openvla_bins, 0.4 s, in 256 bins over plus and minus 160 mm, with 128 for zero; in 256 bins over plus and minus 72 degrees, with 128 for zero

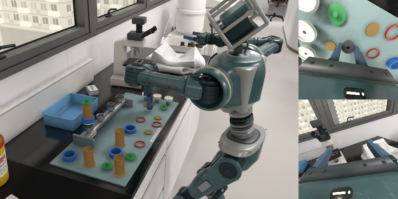R 259 -409 1861, -81 -28 51, 58 -36 73, 110. L 3 23 1629, -2 89 46, -22 44 -87, 38. Base. Camera 1662, 3 -89 -45

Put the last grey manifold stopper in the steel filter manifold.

128 128 128 128 128 128 255 82 112 81 128 128 128 66 128 128 128
